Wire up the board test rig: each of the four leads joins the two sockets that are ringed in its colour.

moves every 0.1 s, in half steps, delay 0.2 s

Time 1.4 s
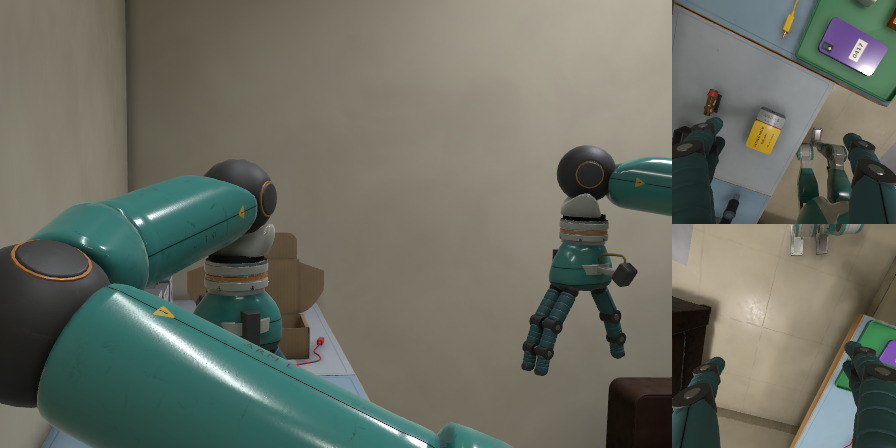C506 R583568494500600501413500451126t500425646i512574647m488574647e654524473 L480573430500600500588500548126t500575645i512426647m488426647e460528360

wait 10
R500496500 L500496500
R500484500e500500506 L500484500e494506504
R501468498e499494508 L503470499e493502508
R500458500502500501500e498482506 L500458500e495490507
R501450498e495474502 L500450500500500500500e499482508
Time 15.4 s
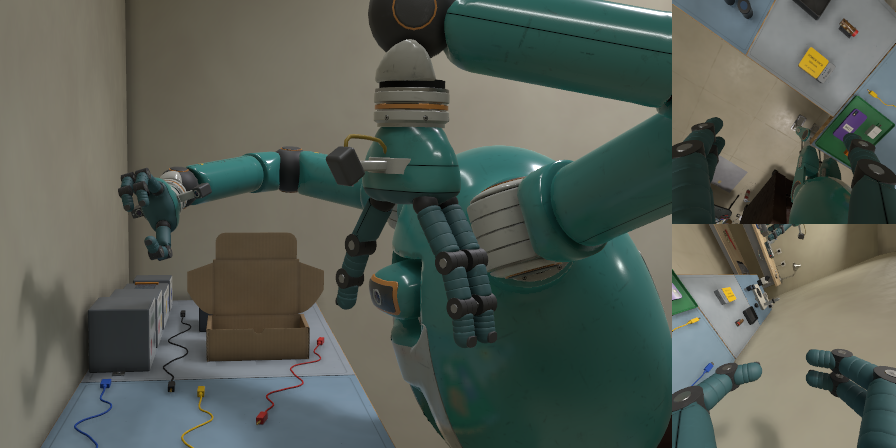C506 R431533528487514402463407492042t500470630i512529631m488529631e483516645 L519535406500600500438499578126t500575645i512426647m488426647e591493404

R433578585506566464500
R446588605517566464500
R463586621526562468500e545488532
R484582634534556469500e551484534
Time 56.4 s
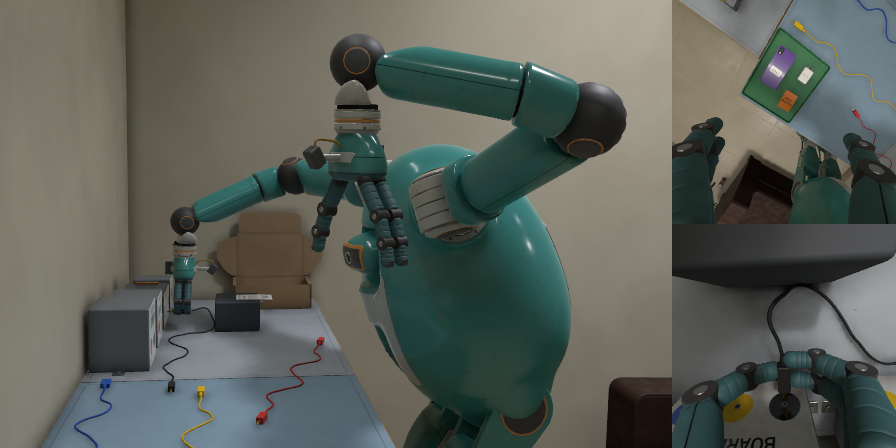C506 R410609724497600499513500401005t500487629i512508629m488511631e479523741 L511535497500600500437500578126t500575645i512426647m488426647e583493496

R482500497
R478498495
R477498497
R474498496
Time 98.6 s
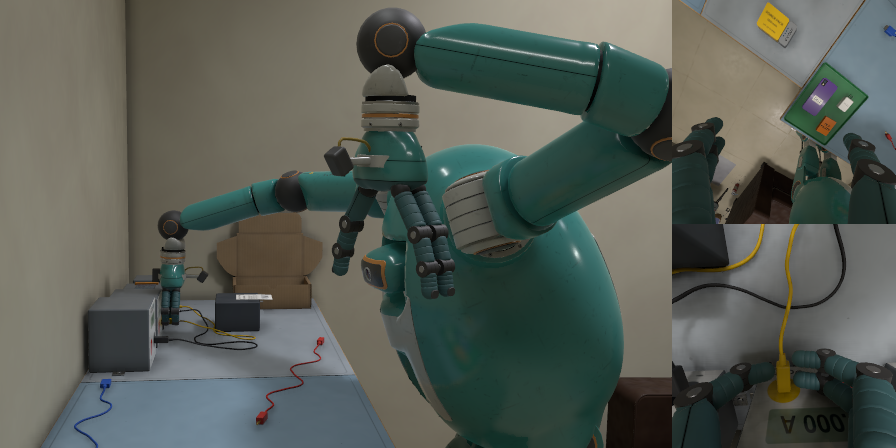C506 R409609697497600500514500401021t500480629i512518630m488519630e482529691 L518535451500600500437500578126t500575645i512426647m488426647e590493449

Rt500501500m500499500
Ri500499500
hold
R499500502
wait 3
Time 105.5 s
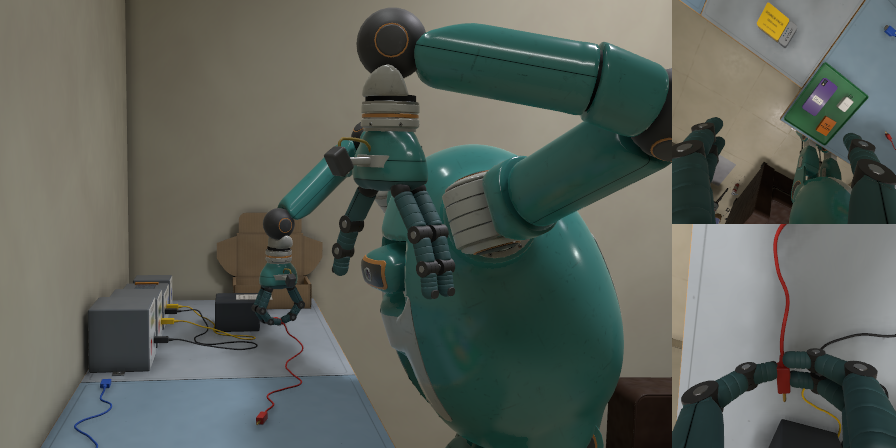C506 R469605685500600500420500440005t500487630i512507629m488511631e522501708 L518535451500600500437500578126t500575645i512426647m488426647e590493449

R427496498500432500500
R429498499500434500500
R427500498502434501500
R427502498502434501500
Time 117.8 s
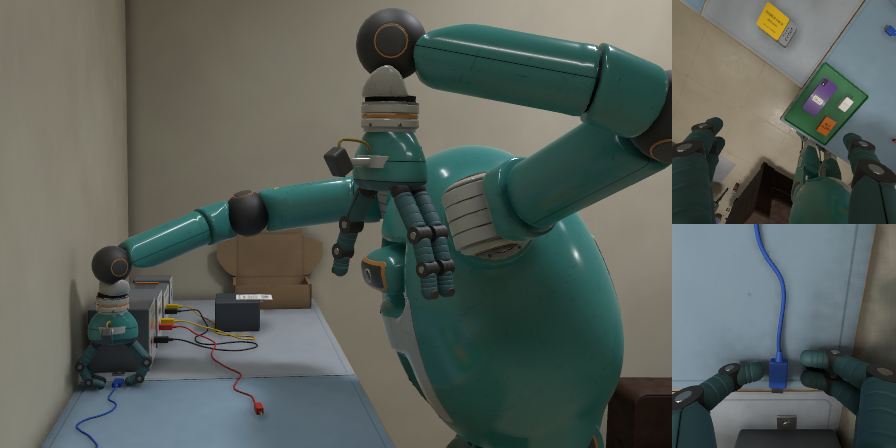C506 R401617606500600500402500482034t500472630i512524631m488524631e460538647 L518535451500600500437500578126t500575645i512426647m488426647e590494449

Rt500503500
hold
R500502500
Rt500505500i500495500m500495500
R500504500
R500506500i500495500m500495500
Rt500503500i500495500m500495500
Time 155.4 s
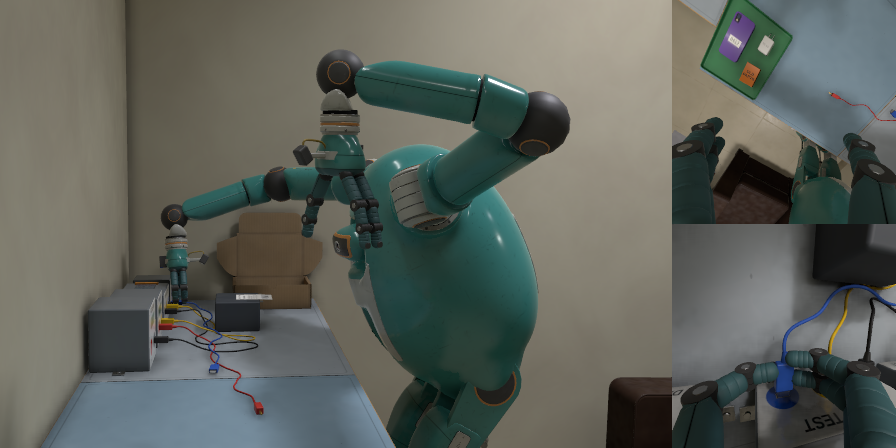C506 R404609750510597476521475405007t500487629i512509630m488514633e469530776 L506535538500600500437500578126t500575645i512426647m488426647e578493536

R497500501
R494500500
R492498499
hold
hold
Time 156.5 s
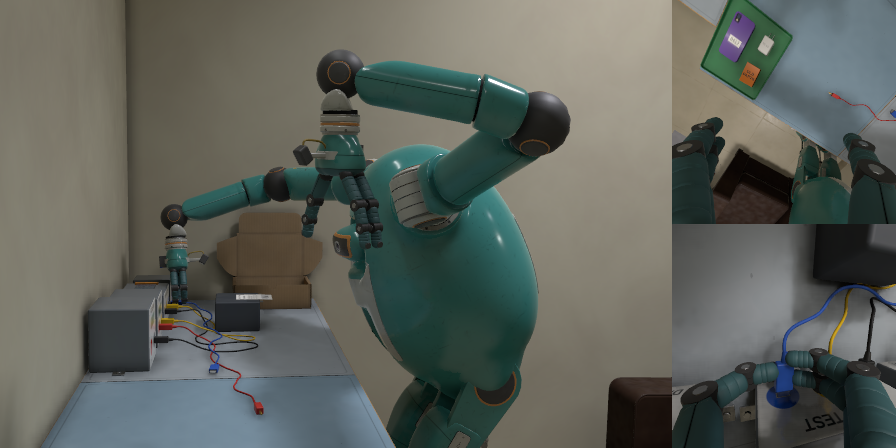C506 R404609750510597476521475405007t500487629i512509630m488514633e469530776 L506535538500600500437500578126t500575645i512426647m488426647e578493536

R484498498
R479498498
R477496497
R474496496
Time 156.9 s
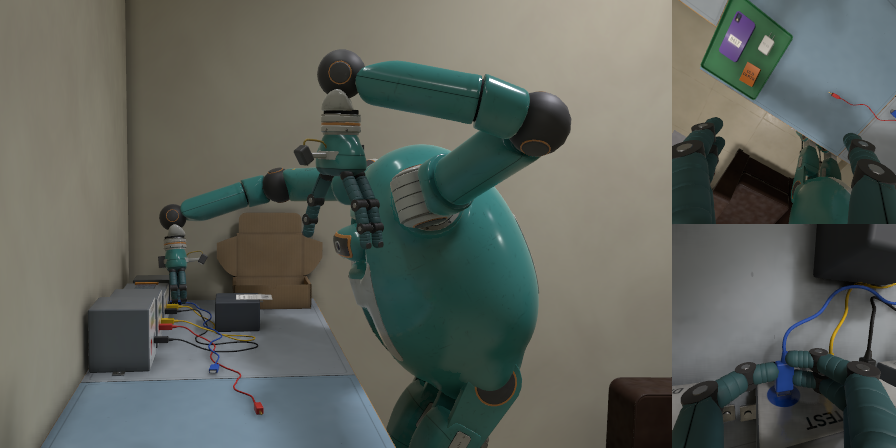C506 R403609750511597477521475405007t500487629i512510630m488514633e467531774 L506535538500600500437499578126t500575645i512426647m488426647e578493536

R469496496
R474496496
R469496496
hold
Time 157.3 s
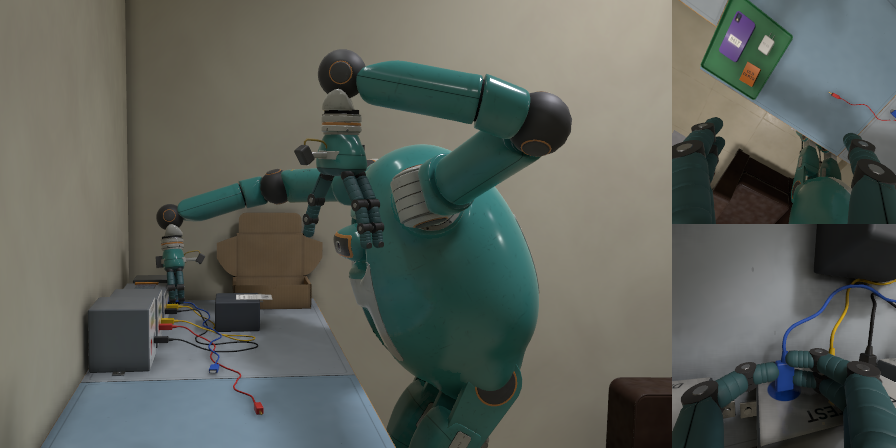C506 R402609750512597477521475406007t500487629i512510630m488514633e466532773 L507535538500600500438499578126t500575645i512426647m488426647e578493536

hold
R481498499e495494496
R491500501e503486503
R497500501e504492506
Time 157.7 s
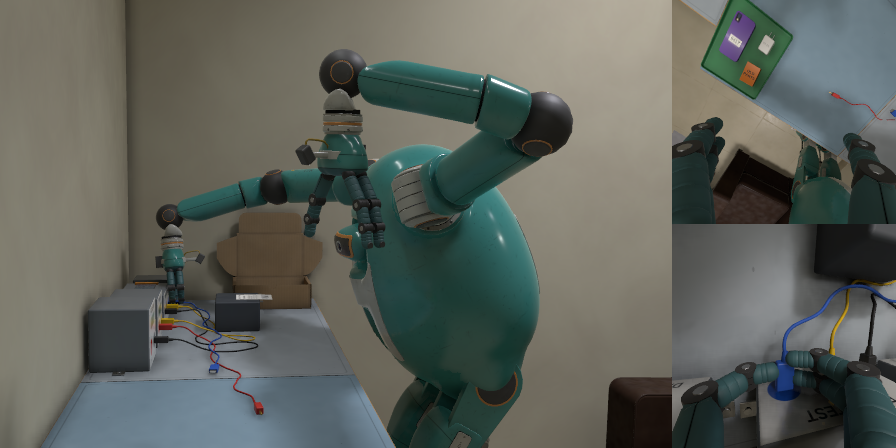C506 R402609750511597477521475406007t500487629i512510630m488514633e466531773 L507534538499600500437499578126t500575645i512426647m488426647e578493536

R502500501
R503500499
hold
R502500501
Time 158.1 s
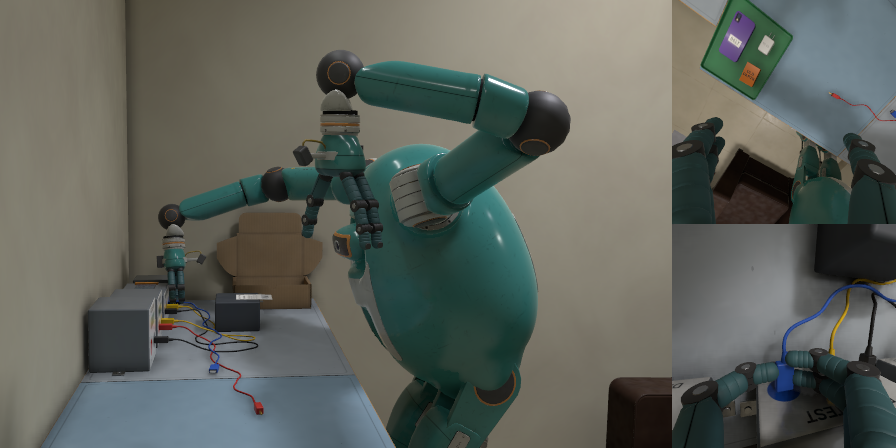C506 R402608750510597476521475406007t500487629i512509630m488514633e467530775 L506535538500600500437500578126t500575645i512426647m488426647e578493536

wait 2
Rt500520485i500482489m500478485
R502500501t500509493i500494495m500489491
R501500503t500496499i500507499m500503496
Rt500490501i500512500m500508497
Rt500489502i500514502m500508498
Rt500491502i500513502m500507499
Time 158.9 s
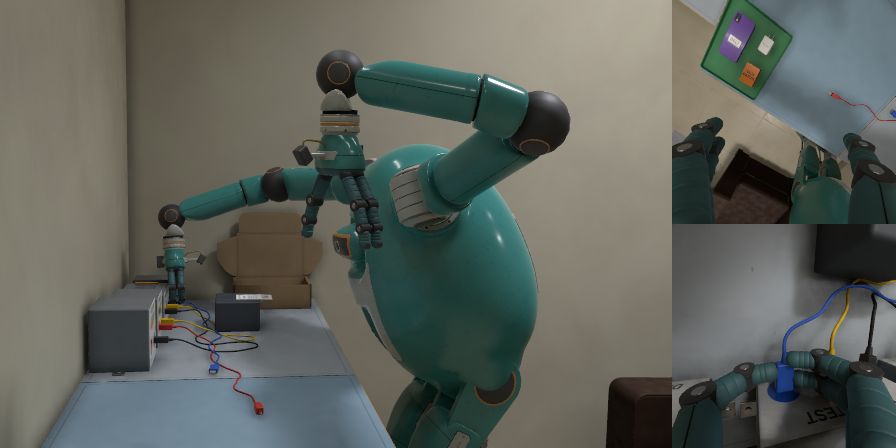C506 R402609750511597476521475406014t500484628i512513629m488517631e467530774 L506535538500600500437500578126t500575645i512426647m488426647e578493536

Rt500497501i500505501m500503500
Ri500501500
Rt500501500i500498500m500499501
hold
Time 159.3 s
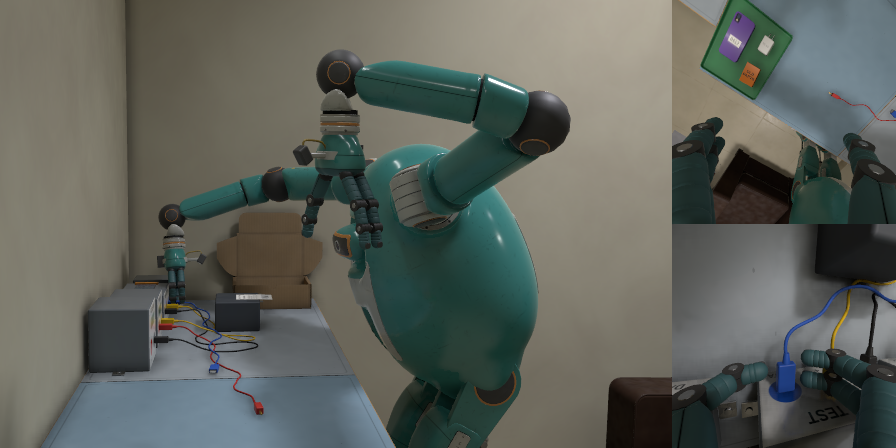C506 R402609750510597476521475405030t500476630i512523631m488523630e467530775 L506535538500600500437500578126t500575645i512426647m488426647e578493536

R500496500t500499500i500501500m500501500
R505484498i500501500
R511470489500498500500
R521466465502494501500
R529472439506486502500
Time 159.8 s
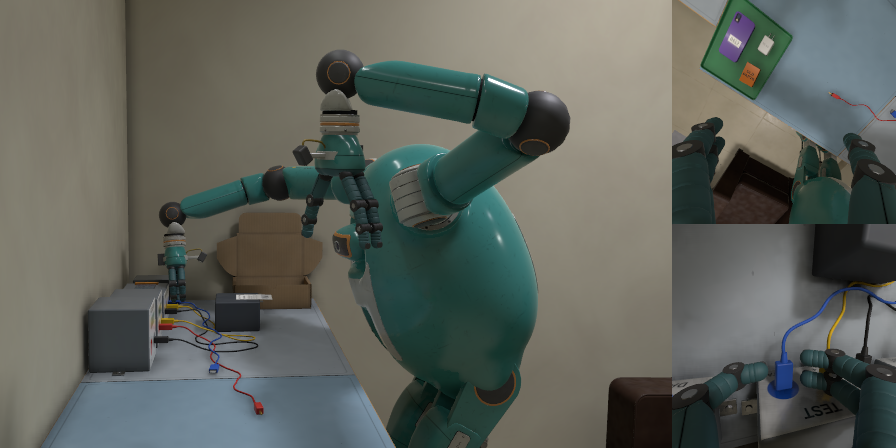C506 R404605749510597477521475406031t500475630i512524631m488524631e468528776 L506535538500600500437500578126t500575645i512426647m488426647e578493536

R534484417508472506500
R535494404510462506500e486486486
R535500398510456506500e478490476
R535500398510456508500
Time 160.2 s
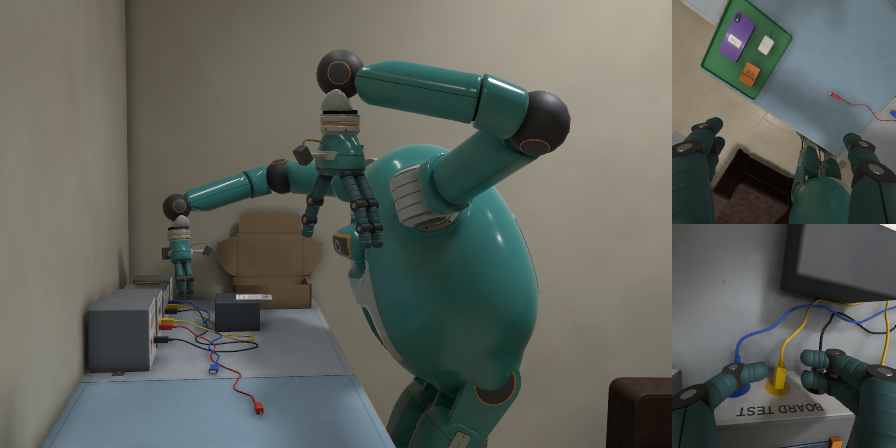C506 R411601733510598484539482410031t500475630i512524631m488524631e468524776 L506535538500600500437500578126t500575645i512426647m488426647e578493536

R535500400509456510500
R534498401509456510500
R535498400507454509500
R535500398507456509500e465502449
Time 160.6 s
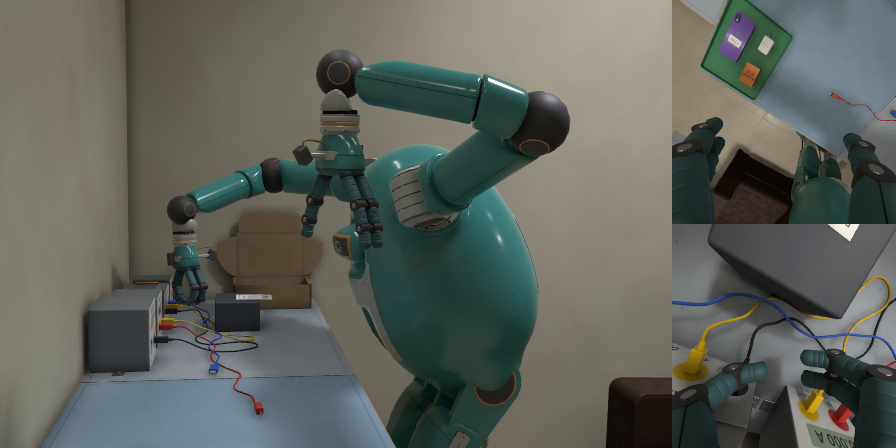C506 R418601711506600495568492427031t500475630i512524631m488524631e462524769 L506535538500600500437500578126t500575645i512426647m488426647e578493536

R536500400505456509500e465500443
R536500400501456507500e467504439
R534500401500456504500
R535502400500456500500
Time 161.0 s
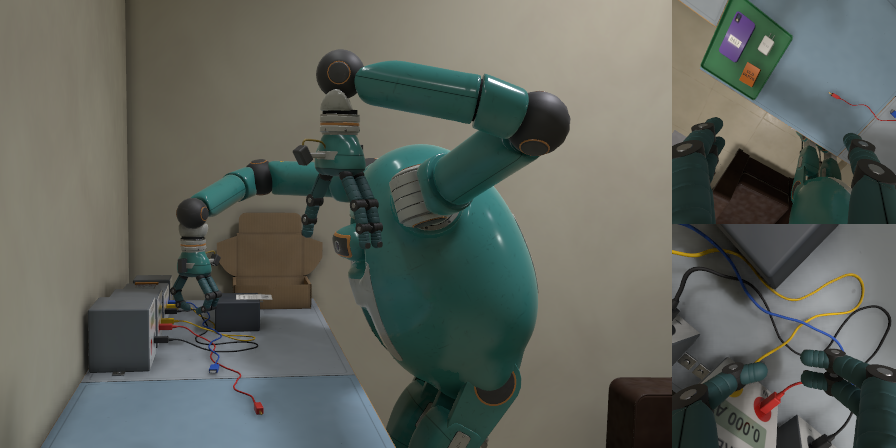C506 R426601690500600500588500453031t500475630i512524631m488524631e455524757 L506535538500600500437500578126t500575645i512426647m488426647e579493536

R535498400500456500500
R534500401500456500500
R534498401498458499500e480506416
R536500402498462499500e484504413
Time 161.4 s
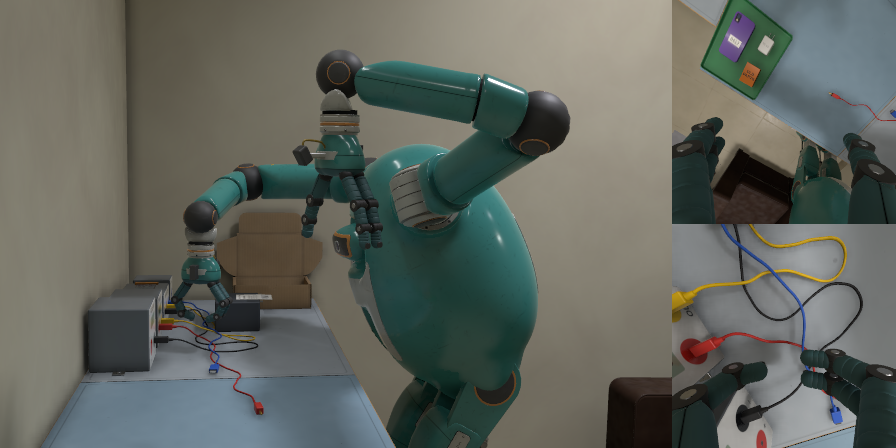C506 R433601668500600500599500485031t500475630i512524631m488524631e448528740 L506535538500600500437500578126t500575645i512426647m488426647e578493536

R535500400500476500500e490506409
R535502404e494510409
R529502413e501508418
R528512427e505512431
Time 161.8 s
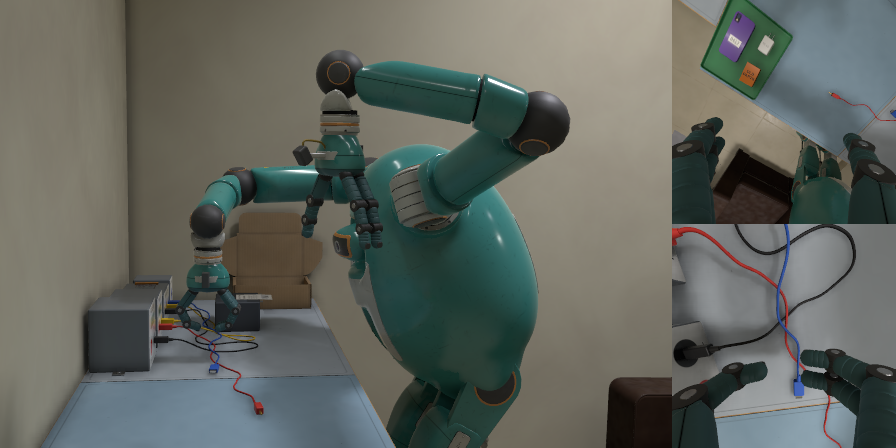C506 R440601647500600500600500504031t500475630i512524631m488524631e446529720 L506535538500600500437500578126t500575645i512426647m488426647e578493536

R516516450
R509524473
R502520490
R502512496
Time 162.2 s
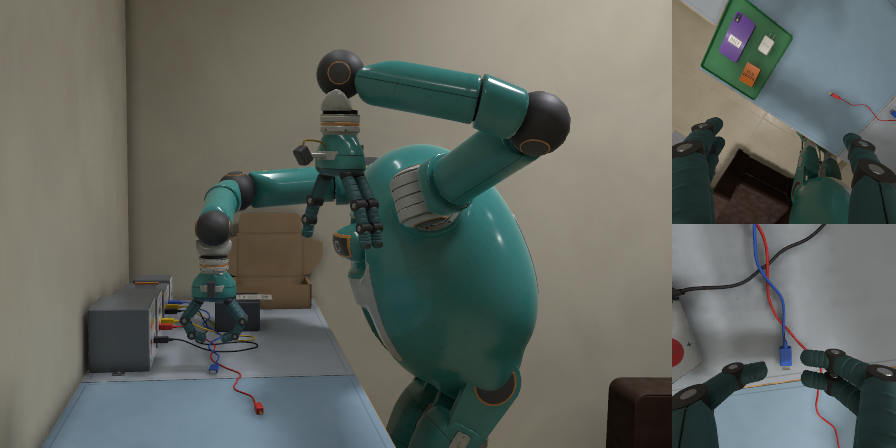C506 R445604635500600501600500503031t500475630i512524631m488524631e447532708 L506535538500600500437500578126t500575645i512426647m488426647e578493536

hold
hold
hold
hold
hold
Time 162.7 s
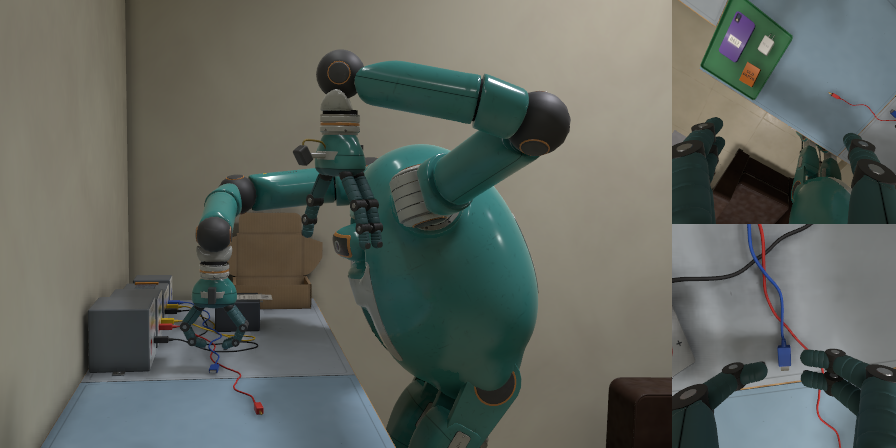C506 R445606635500600500600500503031t500475630i512524631m488524631e447533708 L506535538500600500437500578126t500575645i512426647m488426647e578493536

R500508500
R500518500
R500526500
R500530500
R500530500
R500528500t500505500i500496500m500496500
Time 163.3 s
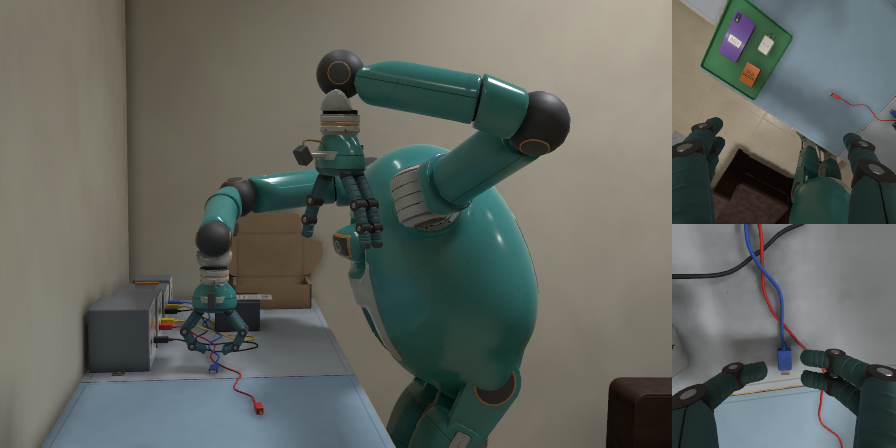C506 R445610635500600500600500503031t500475630i512524631m488524631e447536708 L506535538500600500437500578126t500575645i512426647m488426647e578493536

R500522500t500504498i500497499m500498499
R498516499t500511494i500491496m500491496
R496510498t500501499i500498499m500498499
R496506500t500509496i500492497m500492497
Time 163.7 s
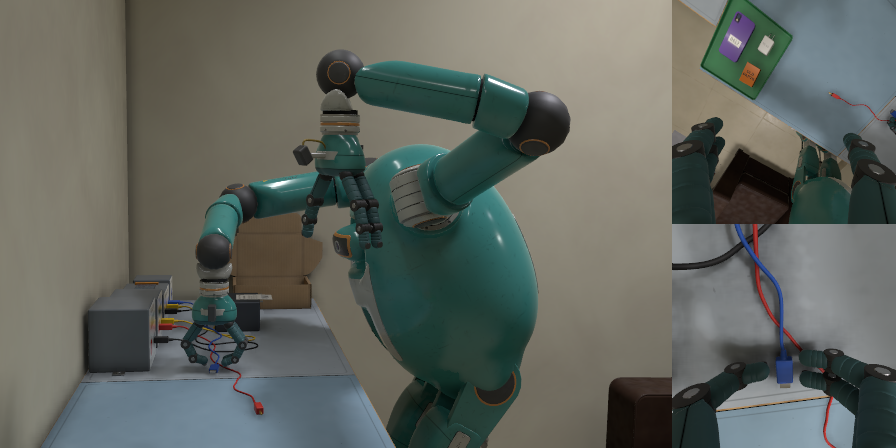C506 R445615635500600500600500503025t500479629i512521630m488522630e448539707 L506535538500600500437500578126t500575645i512426647m488426647e578493536

R491502501t500497503i500501502m500501502
R485502500t500503500i500496500m500496500
R486500498t500495503i500503502m500503503
R488502497
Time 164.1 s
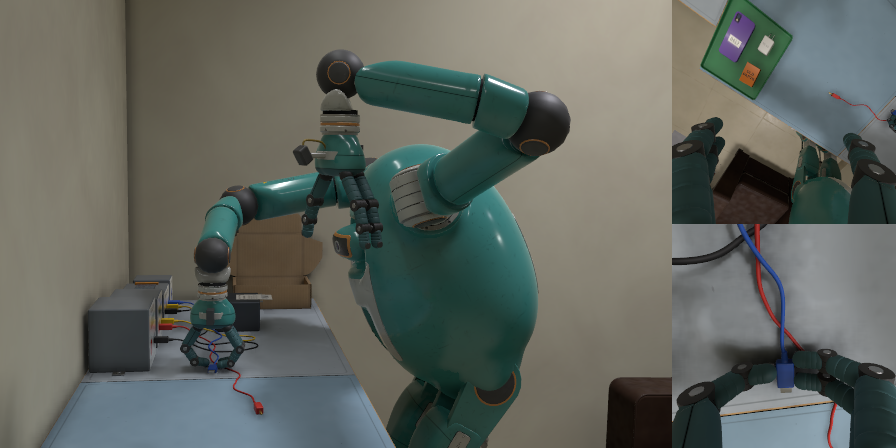C506 R443617635500600500600500503015t500484627i512516629m488517629e448539707 L506535538500600500437500578126t500575645i512426647m488426647e578493536

R492506499
R496512500i500502501
hold
hold
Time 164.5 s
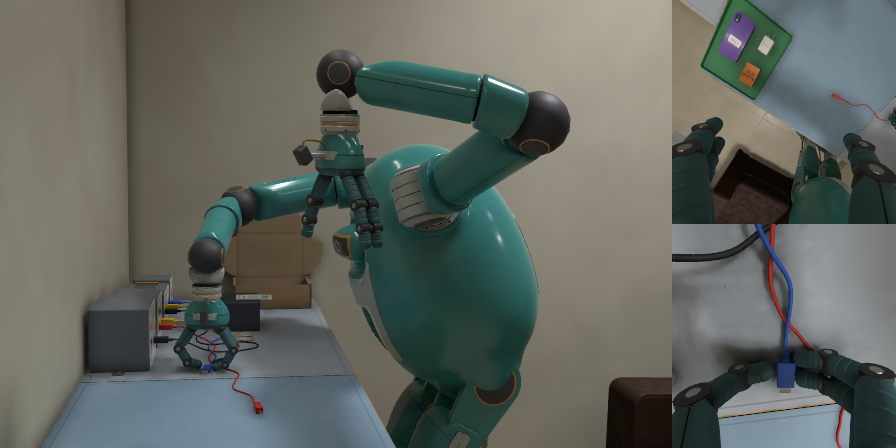C506 R441618634500600500600500503021t500480629i512518630m488519631e448540706 L506535538500600500437500578126t500575645i512426647m488426647e578493536

Rt500505500i500496500m500496500
hold
Ri500495500m500495500
R499506502t500503501i500496501m500496501
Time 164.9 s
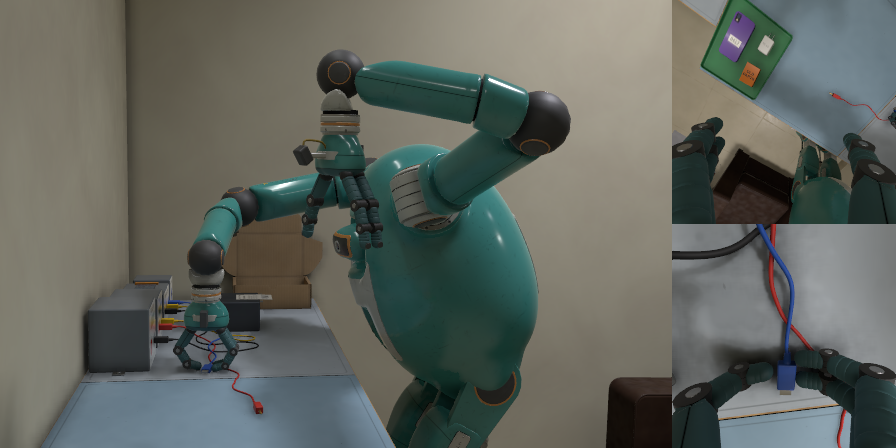C506 R441618634500600500600500503016t500483629i512516630m488517630e448540706 L506535538500600500437500578126t500575645i512426647m488426647e578493536

Rt500502499i500497499m500498499
Rt500512493i500490495m500490495
Rt500520486i500483490m500482490
Rt500522484i500481489m500480489
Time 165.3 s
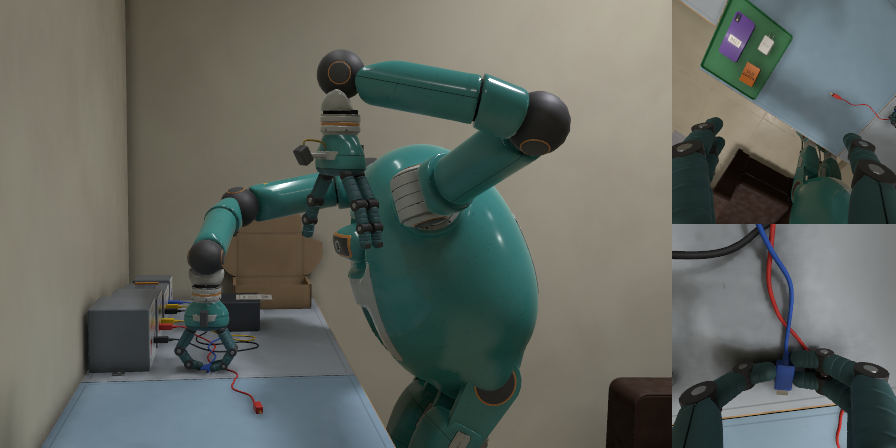C506 R441618634500600500600500503012t500485629i512514630m488515630e448540706 L506535538500600500437500578126t500575645i512426647m488426647e578493536

hold
Rt500521485
hold
hold
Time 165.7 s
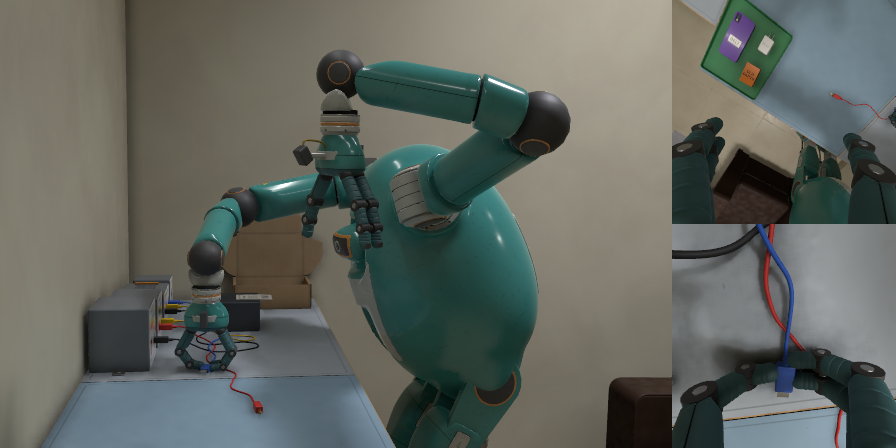C506 R441618634500600500600500503008t500487628i512511629m488514629e448540706 L506535538500600500437500578126t500575645i512426647m488426647e578493536

R498486504
R497468512
R492448529500502500500e490462535
R490440550500506500500t500521484i500482489m500479488e488456556
R485442569500518500500e491458574
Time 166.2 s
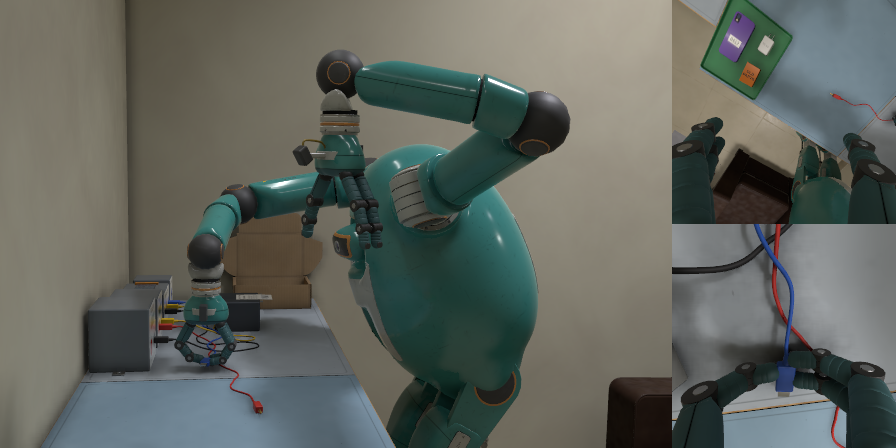C506 R440612637500600500600500502008t500487628i512512629m488514630e447536710 L506535538500600500437500578126t500575645i512426647m488426647e578493536

R482450586500528500500
R479458593500534500500
R480468596501534498500
R480472598501536498500
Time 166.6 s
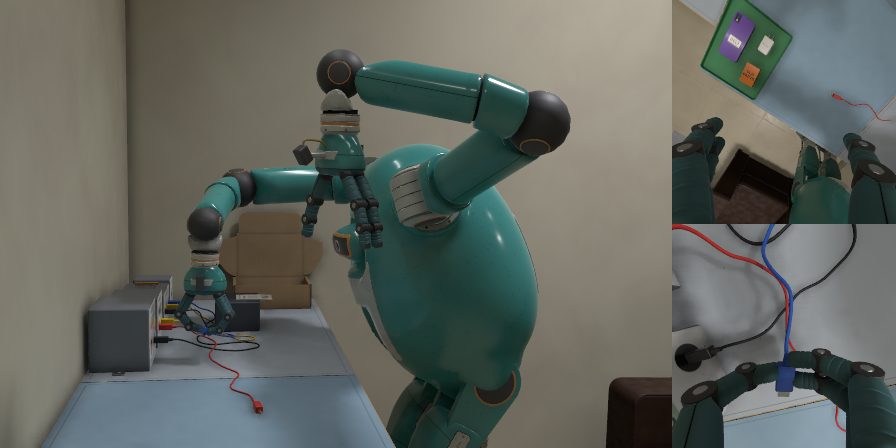C506 R436601655499600500599501484008t500487628i512511629m488514630e446528728 L506535538500600500437499578126t500575645i512426647m488426647e578493536

R479476599500536500500
R479482599500534500500e525474586
R478484601501536498500
R478486601501536498500
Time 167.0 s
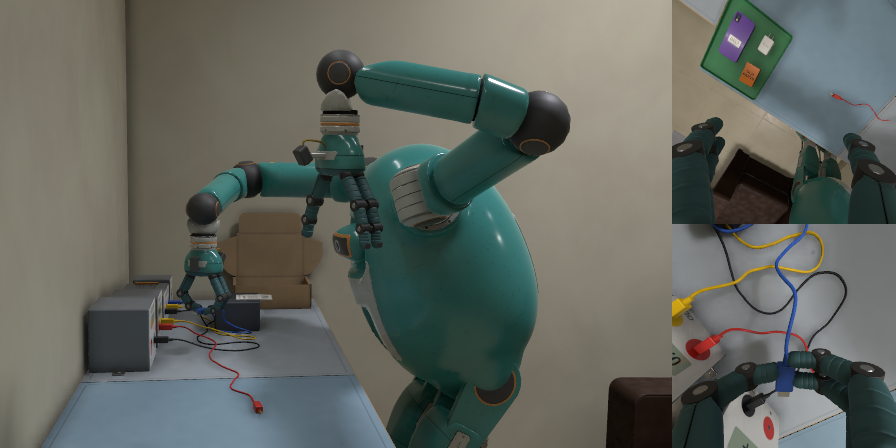C506 R432595676499600499591500459008t500487628i512511629m488514630e451523748 L506535538500600500437500578126t500575645i512426647m488426647e578493536

R478488601502534501500
R478492601502534501500
R477494603500536500500
R475498602501536498500e547482560
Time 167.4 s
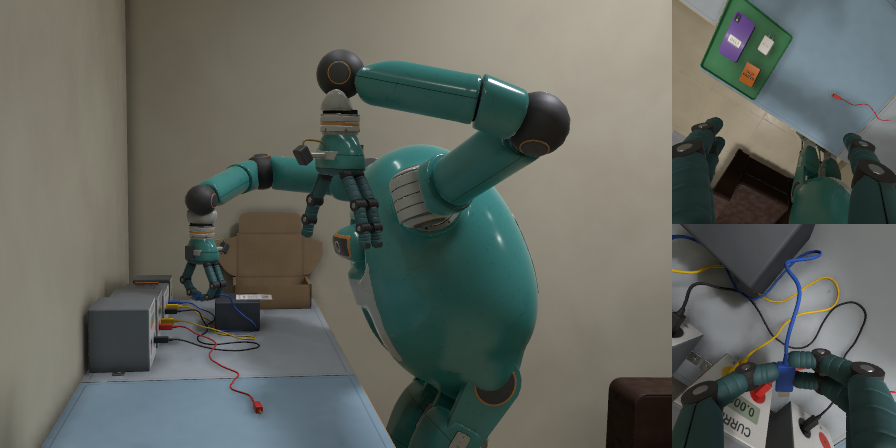C506 R427593698500600500577500436008t500487628i512511629m488514630e460520765 L506535538500600500437499578126t500575645i512426647m488426647e578494537

R476498600501534498500e544482551
R476500600502534501500e544484546
R478504601502536501500
R476504600500536500500
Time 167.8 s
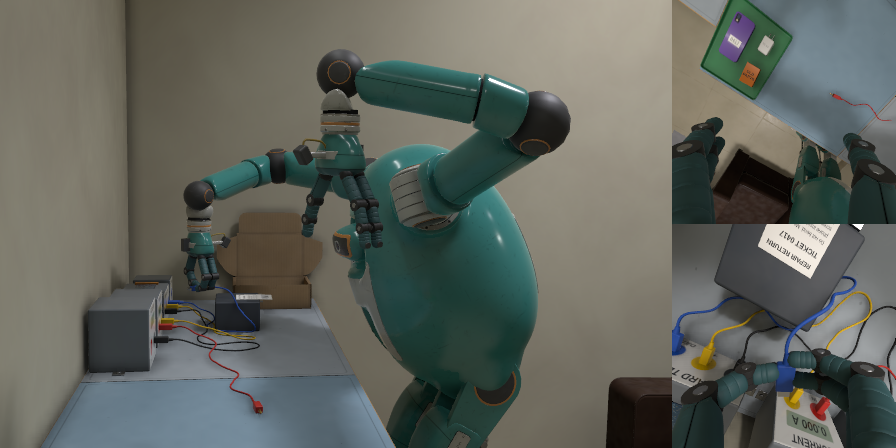C506 R422592720500600500558500418008t500487628i512511629m488514630e469517776 L506535538500600500437500578126t500575645i512426647m488426647e578493536

R475506602500536500500
R476508600502534501500
R476510600502532501500
R474514600502524501500
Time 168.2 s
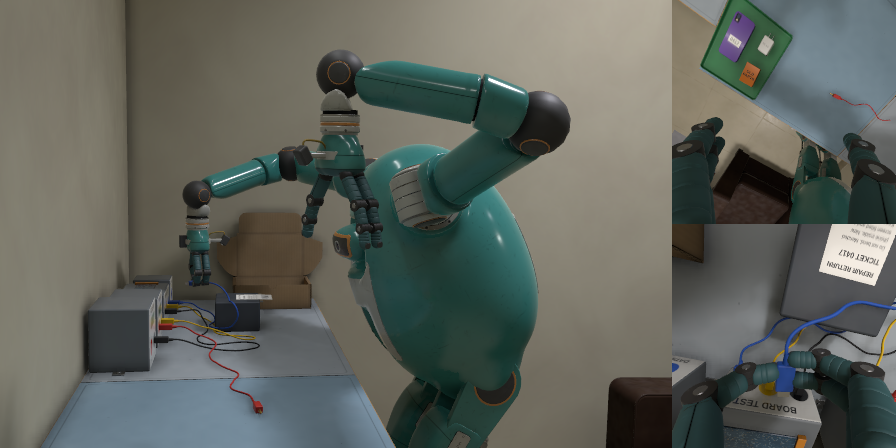C506 R417594742500600500534500406008t500487628i512511629m488514630e477516783 L506535538500600500437500578126t500575645i512426647m488426647e578493536

R474518600500516500500
R472524599496508500500e503504503
R471530596491502501500e498510499
R472534584491500501500e491526496
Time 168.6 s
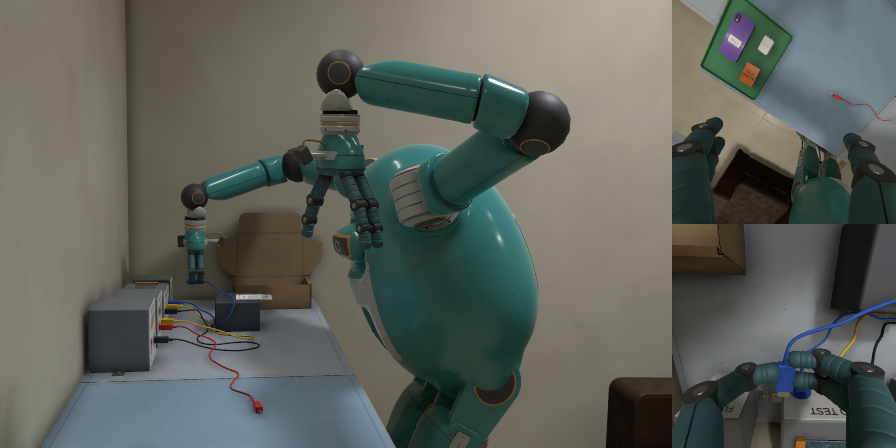C506 R412598764501600498521498402008t500488628i512512629m488514630e480517785 L506535538500600500437499578126t500575645i512426647m488426647e579493536

R478540569492500499500e486534492
R481538546494498500500
R484530528496498500500
R492524514
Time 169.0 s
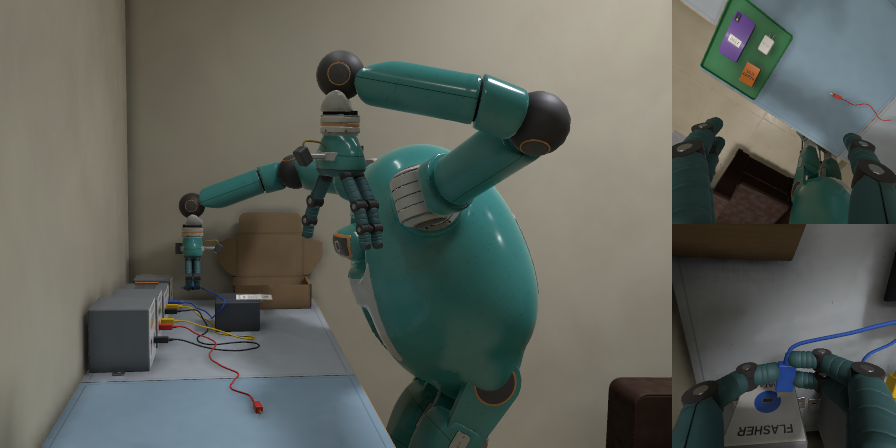C506 R406605778501600491521491403008t500488628i512512629m488515630e477523783 L506535538500600500437500578126t500575645i512426647m488426647e579493536

R496514509498500499500
hold
hold
hold
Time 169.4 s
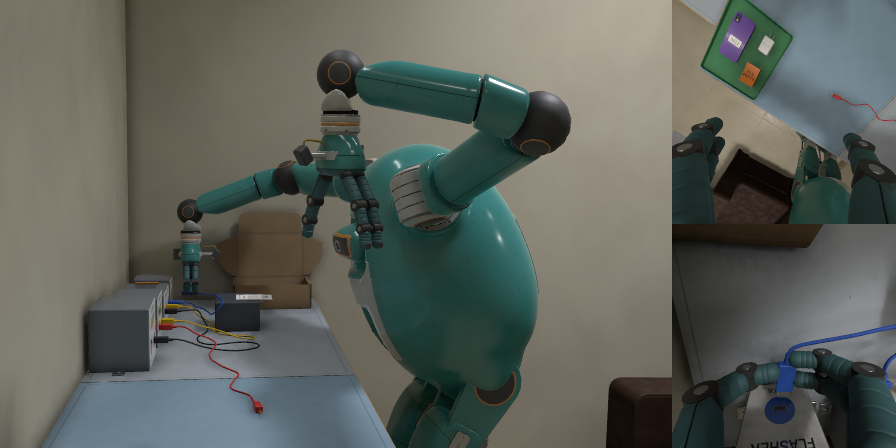C506 R405609779501599489521489403008t500488627i512512629m488515631e475526782 L506535538500600500437499578126t500575645i512426647m488426647e578493536

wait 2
R500488500
R499470497
R500450494
R501434487
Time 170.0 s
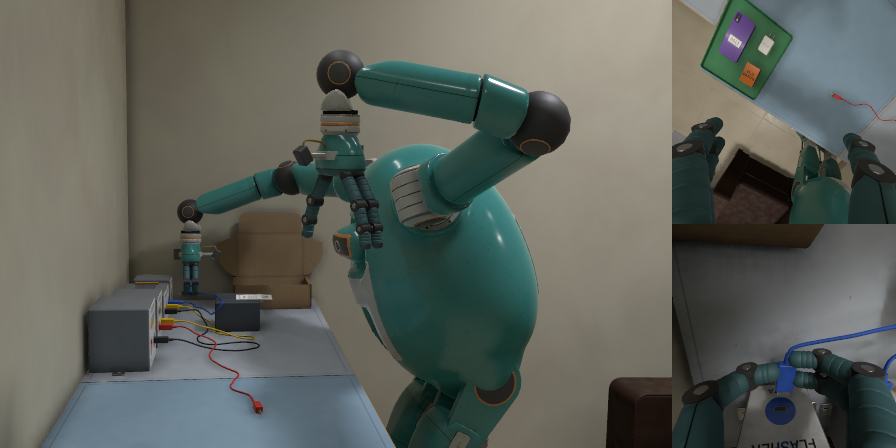C506 R405607779501599490521490403008t500488628i512512629m488515631e476524783 L506535538500600500437500578126t500575645i512426647m488426647e578493536

R502422484
R503418482
R503416482
R501416481
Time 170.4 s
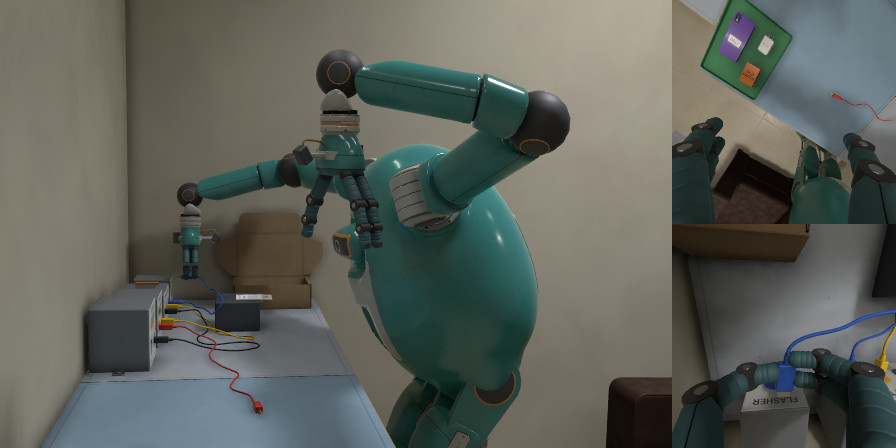C506 R406592777501599490521490403008t500488628i512512629m488515631e479518784 L506535538500600500437500578126t500575645i512426647m488426647e578493536

R501416483e509464499
R502416484
R502416486
R502416486
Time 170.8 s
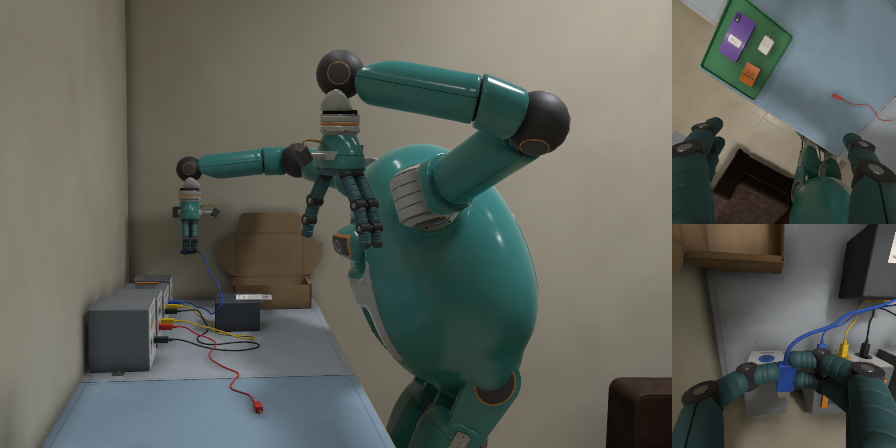C506 R406574773501599490521490403008t500488628i512512629m488515631e480511784 L506535538500600500437500578126t500575645i512426647m488426647e578493536

R502418486
R501418487
R499430491
R500446494
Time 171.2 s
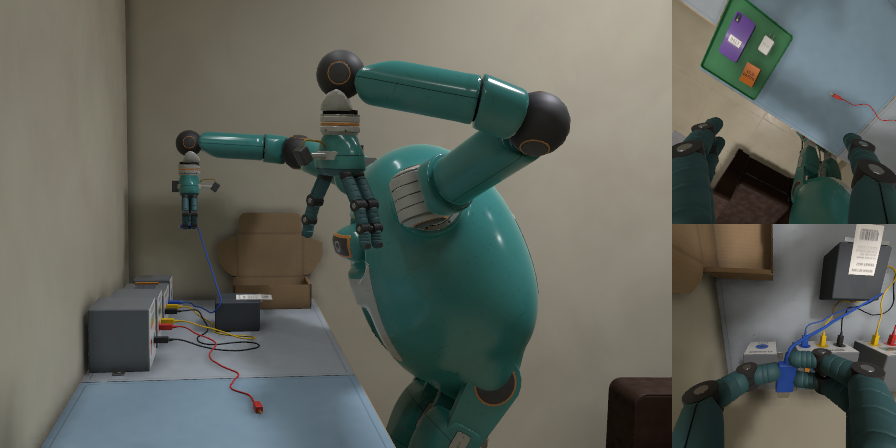C506 R407556770501599490521490403008t500488628i512512630m488515631e480506783 L506535538500600500437500578126t500575645i512426647m488426647e578493536

R499468497
hold
hold
hold
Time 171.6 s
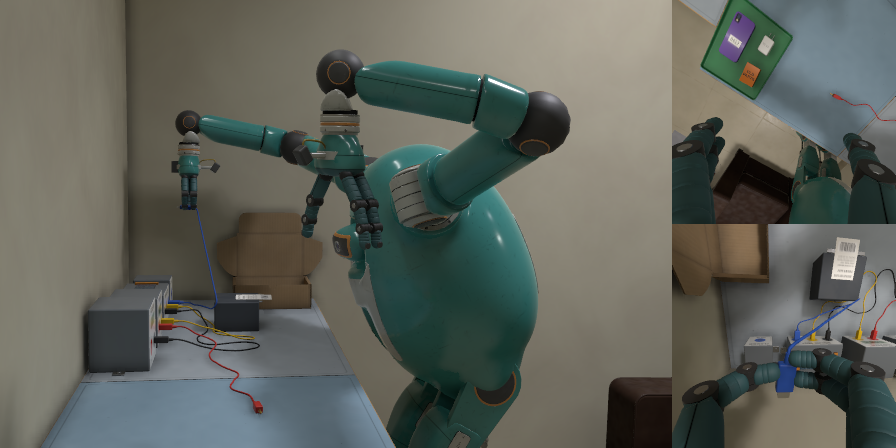C506 R407547768501600490521490403008t500488628i512512630m488515631e479505782 L506535538500600500437500578126t500575645i512426647m488426647e578493536

R500488496
R501476483
R500464468
R501454455
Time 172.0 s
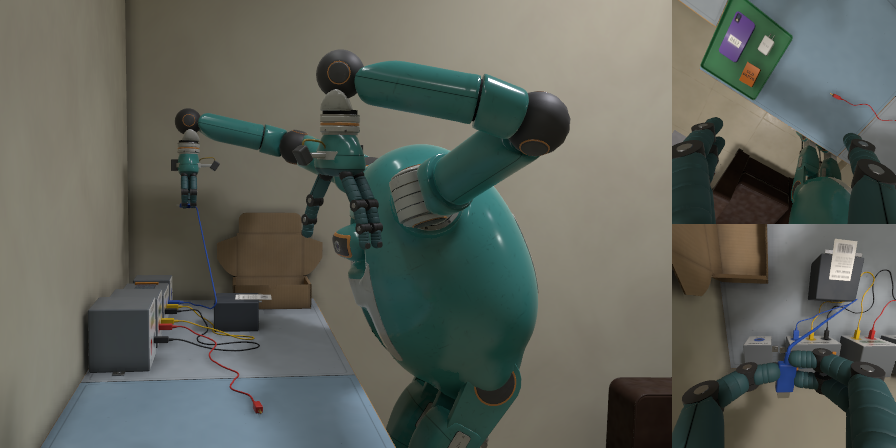C506 R407545766501599490521490403008t500488628i512512630m488515631e479504781 L506535538500600500437500578126t500575645i512426647m488426647e578493536

R502446447
R504442443e484474476
R503442441
R502442438
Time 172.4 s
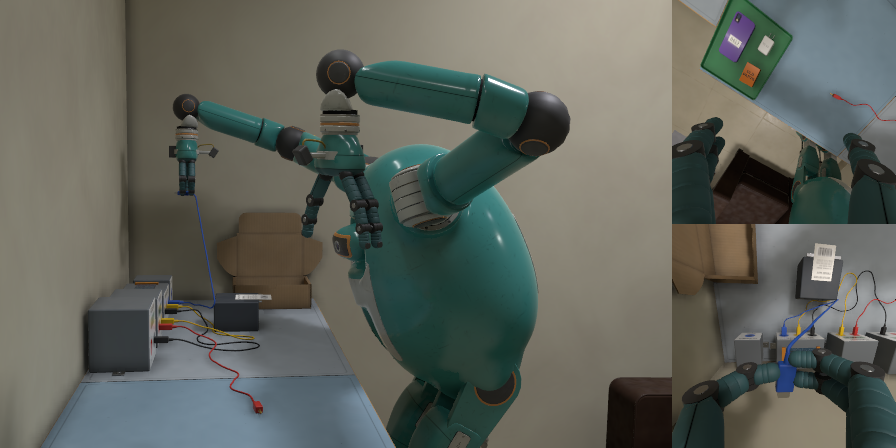C506 R408534755501600490521490403008t500488628i512512630m488515631e476500778 L506535538500600500437500578126t500575645i512426647m488426647e578494536

R503438439
R503446441
R502454449e484476470
R501464460e493472475
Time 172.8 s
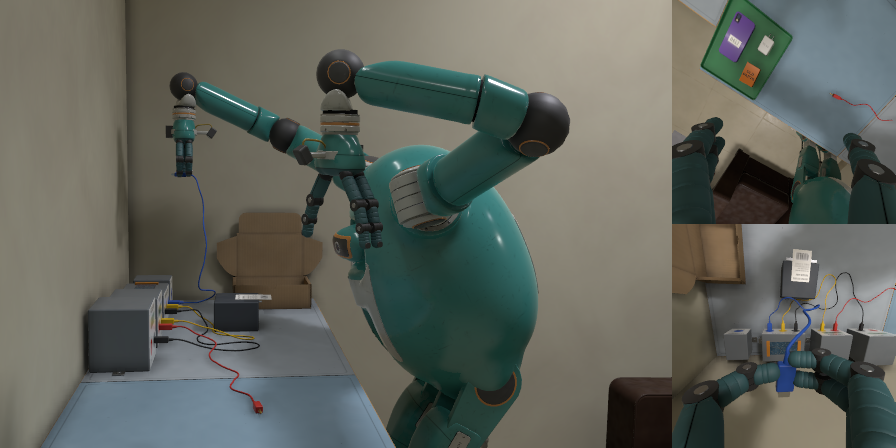C506 R408521742501600490521490403008t500488628i512512629m488515631e471496771 L506535538500600500437500578126t500575645i512426647m488426647e578494537

R503480477498500499500
R500496494
hold
hold
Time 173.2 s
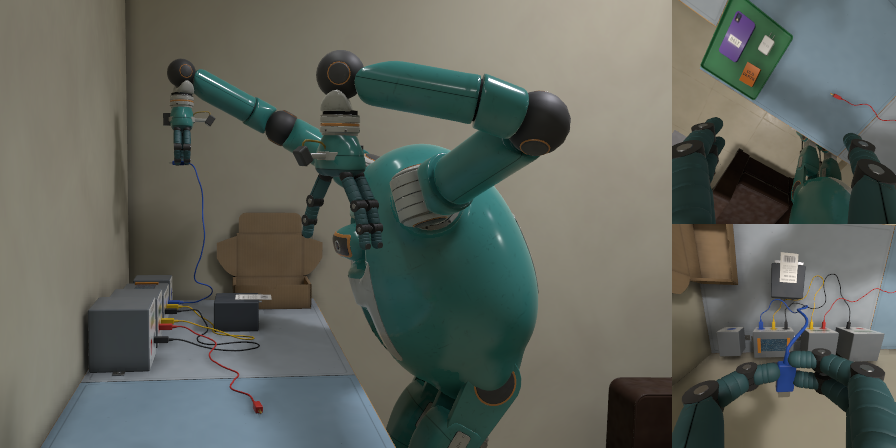C506 R409516737502599490521490403008t500488628i512512629m488515631e470492768 L506535538500600500437500578126t500575645i512426647m488426647e578493536

R499502517
R500506537
R498512562
R498520579
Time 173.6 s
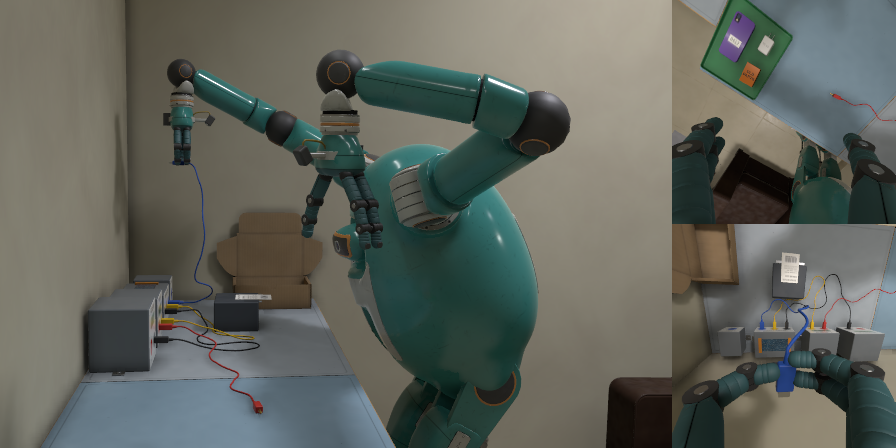C506 R409517740502599490521489403008t500488628i512512629m488515631e471492769 L506535538500600500437500578126t500575645i512426647m488426647e578493536

R499532588498498499500
R500542591
R501554587
R500566578
